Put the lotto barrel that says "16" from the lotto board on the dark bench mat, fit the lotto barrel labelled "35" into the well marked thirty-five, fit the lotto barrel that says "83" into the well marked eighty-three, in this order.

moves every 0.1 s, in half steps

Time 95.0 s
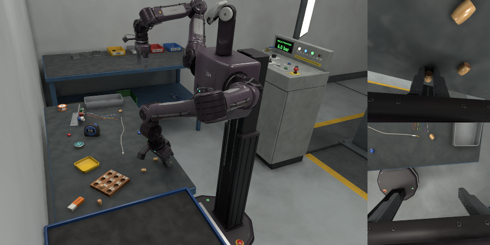C528 R449626637500600500457500590110e520551664 L491690507530592526433501575015e525592450

hold
hold
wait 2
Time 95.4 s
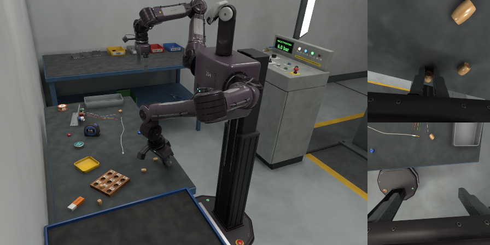C528 R449626637500600500457500590110e520551664 L491690507529592526433501575015e525592450

L503476499
L497452497497500501500
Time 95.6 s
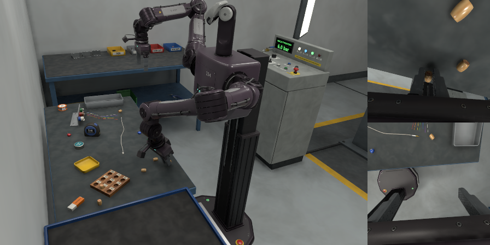C528 R449626636500600500457500590110e520551664 L491687506529592525433501575015e526591450

L480436486488498508500
L461434474477496515500e499446519
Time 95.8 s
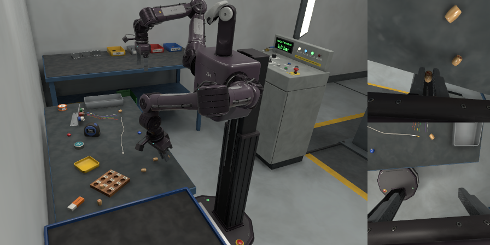C528 R449626636500600500457500590110e520551664 L488680504525595520432502574015e527587450

L435454462463492522500
L417480453454492530500
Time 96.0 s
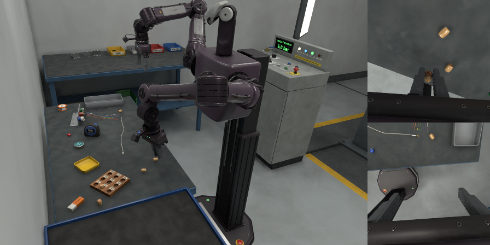C528 R449625636500600500457500590110e520551664 L480676500516599506430507571015e526581454

L411494448451492533500
L409500446452490535500
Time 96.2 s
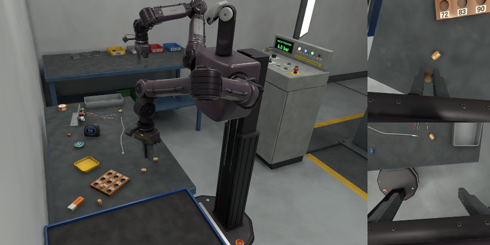C528 R449626637500600500457500590110e520551664 L470676494504599488426511567015e521578459

L409500446451490537500e455484556
L411500446451490539500e450490562
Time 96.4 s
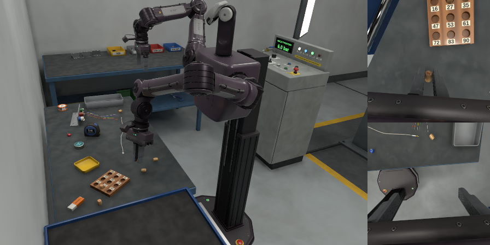C528 R449626636500600500457500590110e520551664 L460676488492595470422512562015e516576464

L411500446453492540500e450500564
L409500446454494540500
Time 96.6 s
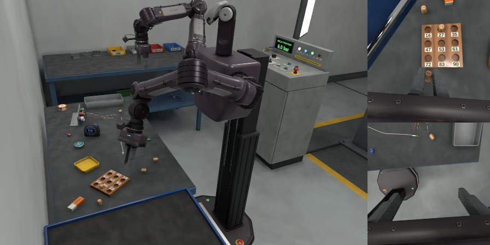C528 R449626637500600500457500590110e520551664 L450676482479586454419511557015e511576471

L409500446454494540500
L411502446456494543500
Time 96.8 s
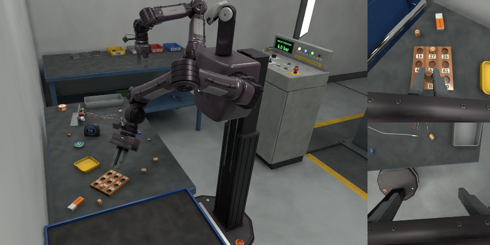C528 R449626637500600500457500590110e520551664 L439676476469573440416508553015e506578478

L415506448458494542500
L424510453462496537500
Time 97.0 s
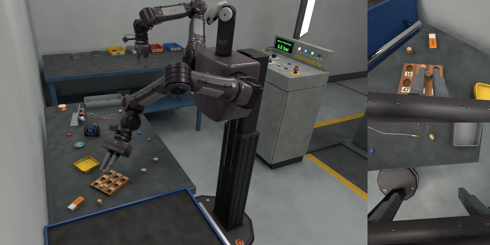C528 R449626637500600500457500590110e520551664 L430676471461558429414504550015e500584485

L448516469472498528500
L472522485483500517500
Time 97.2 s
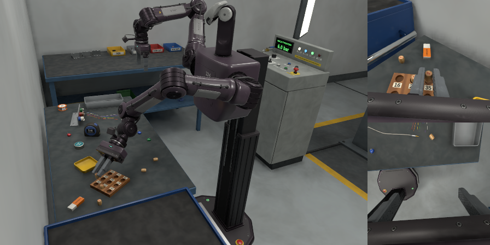C528 R449626637500600500457500590110e520551664 L425678468457548424413501549015e497590491

L490516492
hold
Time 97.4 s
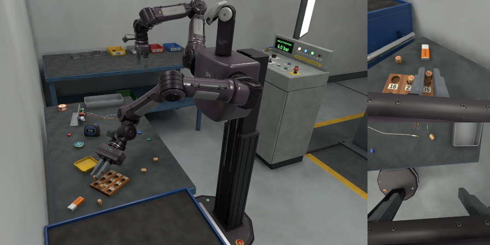C528 R449626637500600500457500590110e520551664 L424680468456546423413500550015e496594492

hold
L503500499499500502500
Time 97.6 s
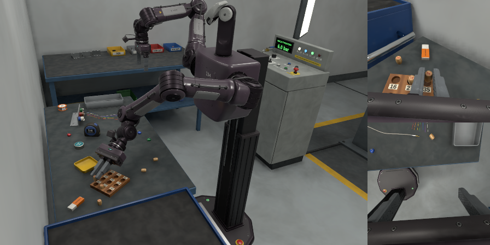C528 R449625636500600500457500590110e520551664 L424680468456546423413500550015e496594492

hold
hold
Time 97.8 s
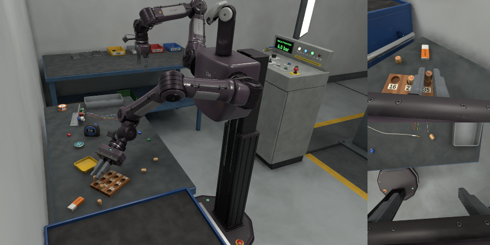C528 R449626637500600500457500590110e520551664 L424680468456545423413500550015e495594493

L503514497e499522491
L502528494e501540481
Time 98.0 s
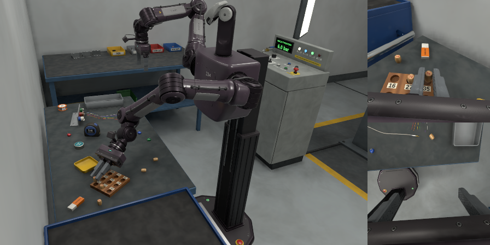C528 R449626637500600500457500590110e520551664 L424682467456545423413500550015e495596492

L502528494e498538489
L501520498e500528494
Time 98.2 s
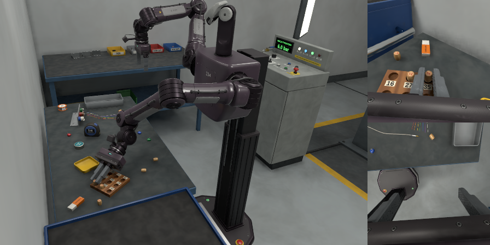C528 R449625636500600500457500590110e520551664 L423685467456545423413500550015e495600490

L502510501
L504502500
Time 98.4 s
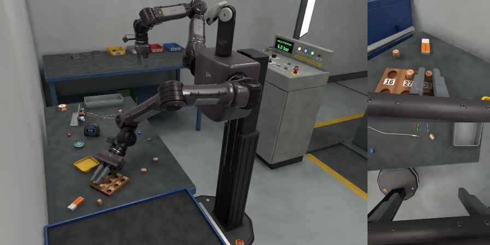C528 R449626637500600500457500590110e520551664 L423686467456545423413500550015e496602489

hold
hold
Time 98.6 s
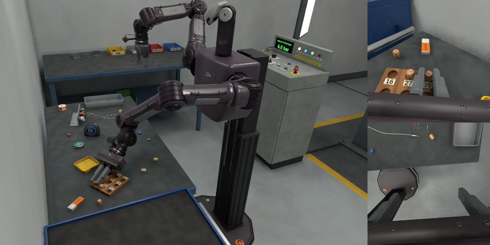C528 R449626637500600500457500590110e520551664 L424686467455545423413500550015e496601489

L503498499501500498510
L503498499501500498508
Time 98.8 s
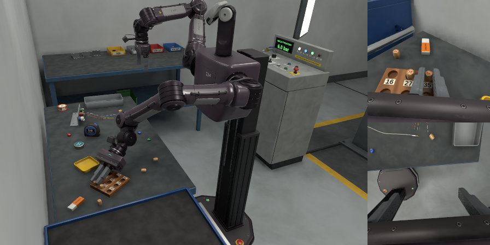C528 R449626637500600500457500590110e520551664 L423686467456546423413501550015e496601489

hold
hold
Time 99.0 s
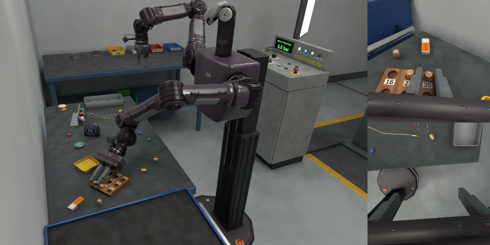C528 R449626636500600500457500590110e520551664 L423686467456546423413501550025e496601489

hold
hold
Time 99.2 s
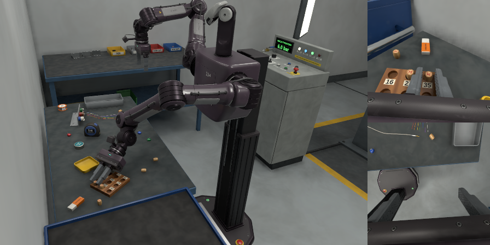C528 R449626637500600500457500590110e520551664 L423686467456546423413501550023e496601489

hold
hold
L503476499500500500511
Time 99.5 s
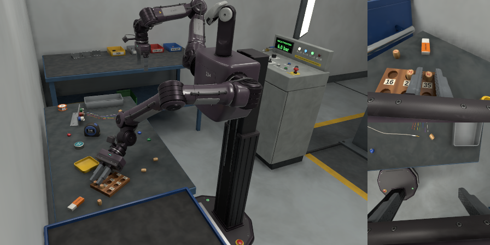C528 R449626637500600500457500590110e520551664 L424686467456546423413501550023e496601489

L506454502501500498500
L522452515510502485500
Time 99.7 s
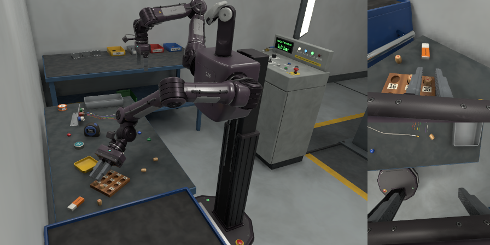C528 R449626637500600500457500590110e520551664 L424680468457548423413502550023e496598488

L541460533520504471500
L556474545526508461500e523438474
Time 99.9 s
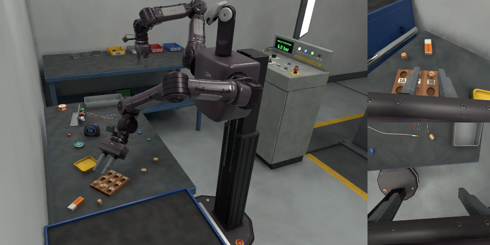C528 R449626637500600500457500590110e520551664 L429676472462559429415508552034e499591484

L563490554533510453500e522442481
L564498557536512452500e523446485
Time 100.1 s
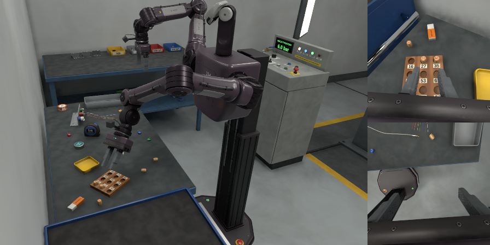C528 R449625637500600500457500590110e520551664 L436676478471574439420516557034e501584482

L566500558536514452500e521454489
L566500558538516452500e523458492
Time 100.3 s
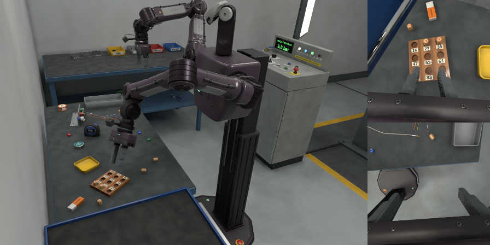C528 R449626637500600500457500590110e520551664 L443676485482585451427522564034e504579481

L568500558540516453500e520472486
L568500556541518456500e518490477
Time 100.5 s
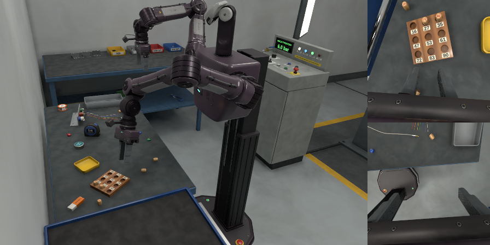C528 R449626637500600500457500590110e520551664 L450675491494593465435523572034e506575479

L566502556544518459500e513504473
L566502558546518460500
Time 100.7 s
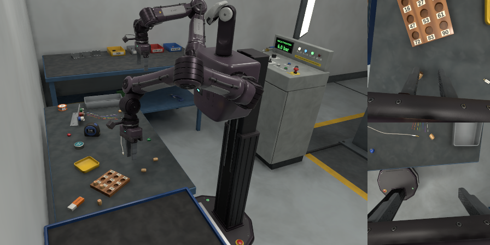C528 R449626637500600500457500590110e520551664 L457676497507598480444520580034e508575476

L566500558546518460500
L566504558546518464500
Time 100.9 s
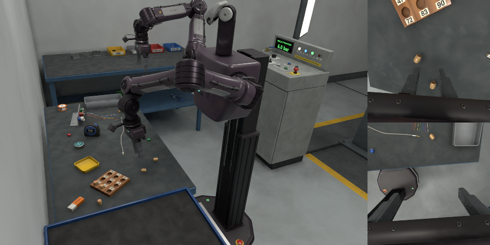C528 R449626636500600500457500590110e520551664 L463676503520598496452514587034e509577473

L561508554545516468500
L549516540535512475500
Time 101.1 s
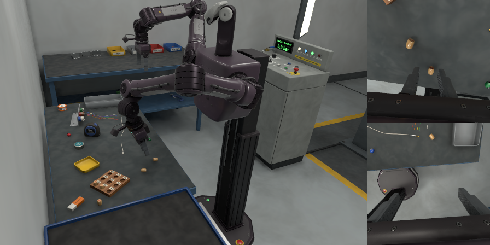C528 R449626637500600500457500590110e520551664 L469677509531595510458505591034e510580471

L531522525523508485500
L515516510511504494500
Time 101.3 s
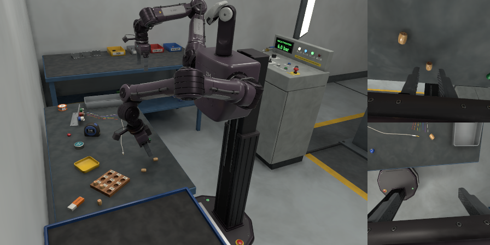C528 R449626636500600500457500590110e520551664 L472679511535592515460500592034e509582470

L507506503
hold
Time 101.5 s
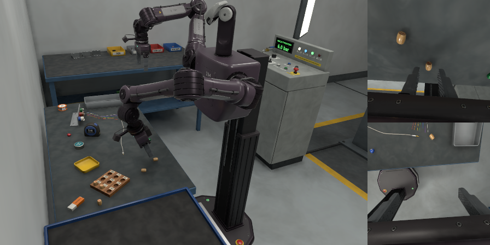C528 R449626637500600500457500590110e520551664 L472680511536592516461500592034e509583469

hold
L510516502
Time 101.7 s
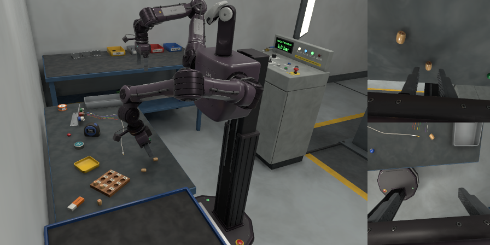C528 R449626637500600500457500590110e520551664 L472680512535592516460500592034e509583469

L515534506500498500500
L517540506
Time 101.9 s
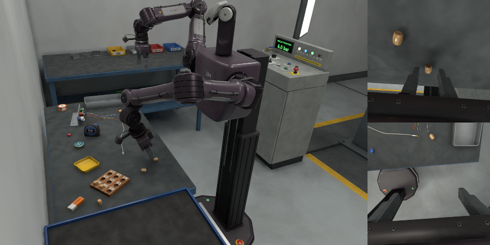C528 R449626637500600500457500590110e520551664 L474685513536592516460500592034e509586469

L518536505
L516530504
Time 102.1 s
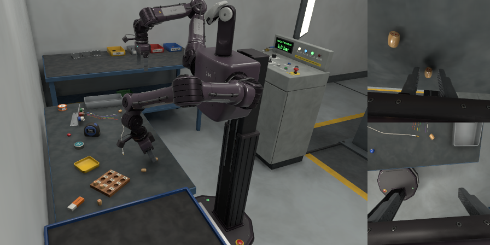C528 R449626636500600500457500590110e520551664 L475689513536592516460500592034e508588468

L512522502
L508510501
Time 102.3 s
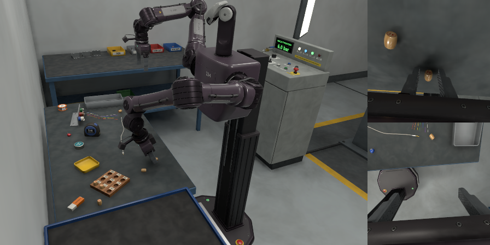C528 R449626637500600500457500590110e520551664 L476691513536592516460500592034e508590467

L504502500
L502498501500500500500
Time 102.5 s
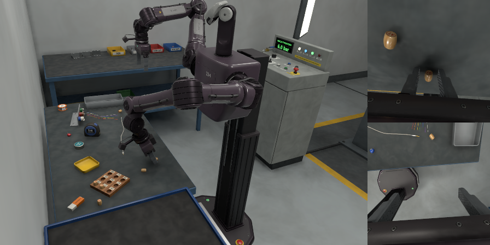C528 R449626637500600500457500590110e520551664 L476691513536592516460500591034e508590467

hold
L503500499500500500466
hold
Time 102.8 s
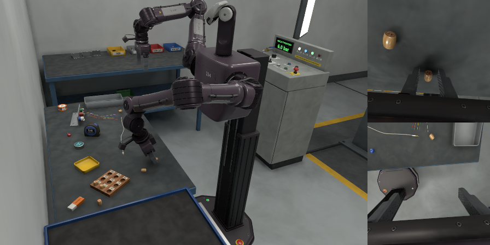C528 R449626637500600500457500590110e520551664 L476691514536592516460500592034e508590468

hold
hold
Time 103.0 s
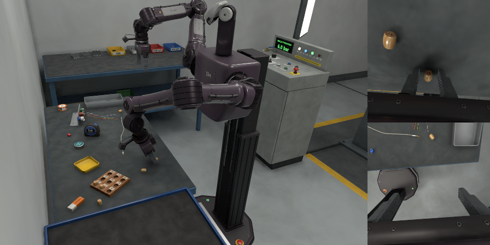C528 R449626637500600500457500590110e520551664 L476691514536592516460500592030e508590467

hold
hold
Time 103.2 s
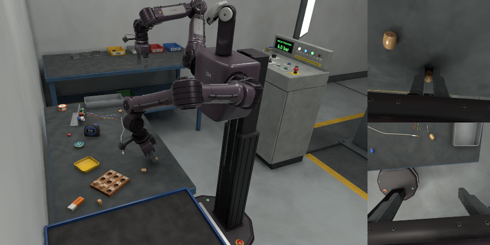C528 R449626637500600500457500590110e520551664 L476691513536592516460500591015e508590468

hold
hold
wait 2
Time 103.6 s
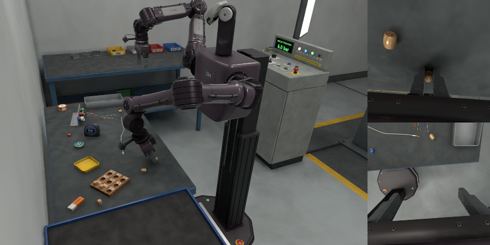C528 R449626637500600500457500590110e520551664 L476691513536592516460500591015e508590467

L501474498
L498448495499500504500
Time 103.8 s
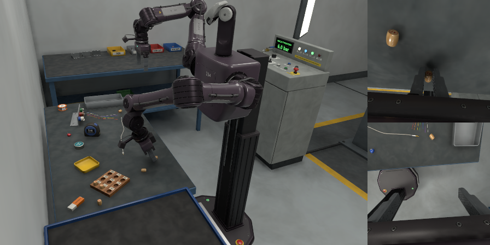C528 R449626636500600500457500590110e520551664 L476687513535592516460500591015e509589467

L485434483490498520500e525448490
L471436470480498535500
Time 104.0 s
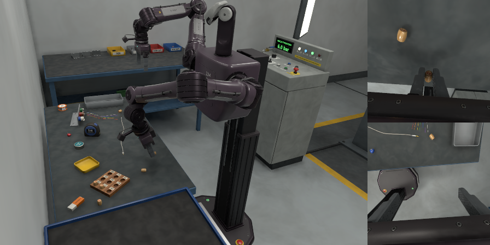C528 R449626637500600500457500590110e520551664 L473680511526596511459501591015e512583466

L461456457474498546500
L452480452471496553500
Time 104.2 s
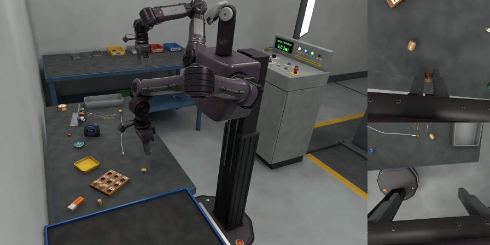C528 R449626637500600500457500590110e520551664 L469676506508600501458503591015e516578464

L449492450469496557500
L447498449469496557500
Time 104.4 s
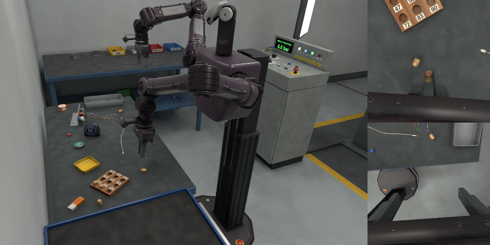C528 R449626636500600500457500590110e520551664 L463676500487598489455504589015e519576462

L449500448471496558500
L449498448471498558500e504494500
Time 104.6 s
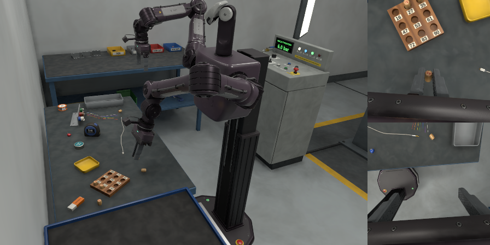C528 R449626637500600500457500590110e520551664 L457676495466592478453504588015e521575460

L449500448471498559500
L449502450471498559500
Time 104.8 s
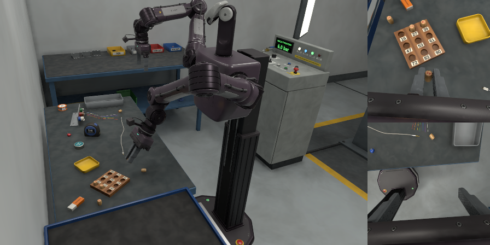C528 R449626637500600500457500590110e520551664 L451676489448579468452503588015e520575461

L449504450473498558500e479554492
L452508453475498555500e486582475
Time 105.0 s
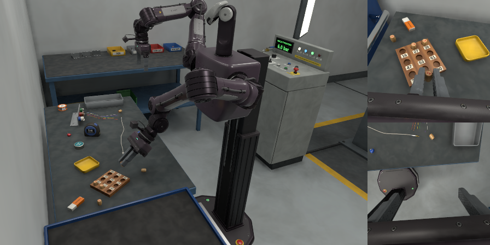C528 R449626637500600500457500590110e520551664 L445676484433563461451501587015e518580460

L465520463479498543500e491578479
L480524473487500529500e490554487
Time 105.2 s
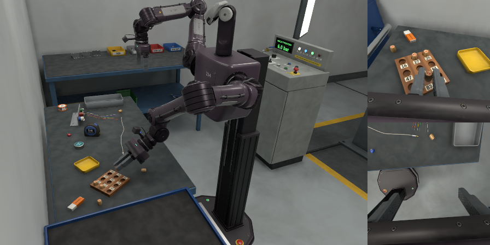C528 R449625636500600500457500590110e520551664 L441679480425550456450500586015e517589458

L492516486492500514500
hold
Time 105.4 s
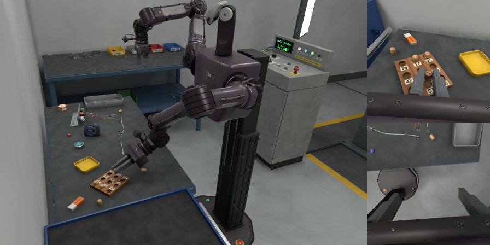C528 R449625636500600500457500590110e520551664 L440680479423546455450500586015e517592457

L502500501499500502500
hold
